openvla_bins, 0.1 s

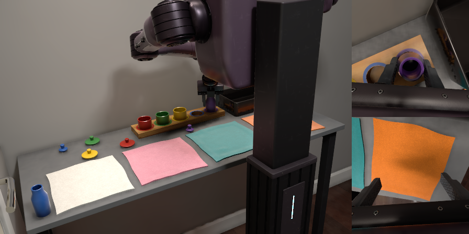R 433 -124 1417, 2 92 39, 77 -26 58, 110. L 155 -62 1557, 8 69 72, 100 -4 -7, 45. Base. Camera 646, -7 -91 -41

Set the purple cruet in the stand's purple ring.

128 128 128 128 128 128 255 128 128 128 128 128 128 152 128 128 128
